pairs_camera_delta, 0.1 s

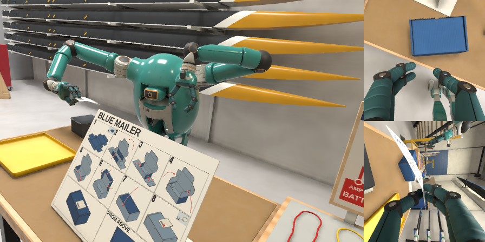R -479 -107 1098, 77 33 -54, 16 -92 -35, 0, tips 0 -8 145, 12 5 146, -12 7 146. L -4 -54 980, -19 98 -3, -94 -18 28, 35, tips 0 26 145, 12 -25 147, -12 -25 147. Base. Camera 465, 10 -95 -29

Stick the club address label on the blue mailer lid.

R: position x=+0 y=+0 z=+0 thumb thumb_x=+0 thumb_y=+5 thumb_z=-2 index index_x=+0 index_y=-4 index_z=-1 middle middle_x=+0 middle_y=-4 middle_z=-1 | L: position x=+0 y=+0 z=+0 rotation rx=+0.1 ry=+0.0 rz=+0.0 grip=+1 thumb thumb_x=+0 thumb_y=+0 thumb_z=+0 index index_x=+0 index_y=+0 index_z=+0 middle middle_x=+0 middle_y=+0 middle_z=+0 | base forward=+7 left=+4 turn_left=+5.7
